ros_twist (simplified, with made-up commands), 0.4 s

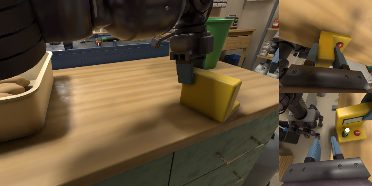R 531 -447 121, -23 77 -59, 96 28 0, 30. L 648 -296 79, -20 -6 -98, 29 -96 0, 40. Camera 384 -36 221, 80 -35 -48, -40 -92 0

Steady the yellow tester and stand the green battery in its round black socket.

right_twist: {linear: {x: -0.029, y: -0.012, z: 0.007}, angular: {x: 0.00, y: 0.00, z: 0.00}}
right_gripper: {position: 0.030}
left_twist: {linear: {x: -0.002, y: -0.002, z: 0.000}, angular: {x: 0.00, y: 0.00, z: 0.00}}
left_gripper: {position: 0.030}
